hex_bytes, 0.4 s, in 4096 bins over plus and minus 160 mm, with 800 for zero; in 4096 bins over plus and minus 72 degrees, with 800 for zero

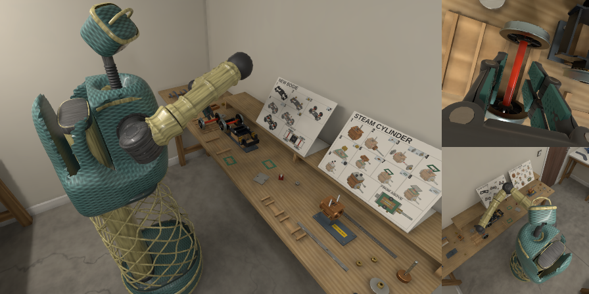R -106 784 1417, 31 94 16, 49 -1 -87, 34. Base. Camera 883, -2 60 80, 100 4 0

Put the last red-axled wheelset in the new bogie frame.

7558299B6800800800B13800800800
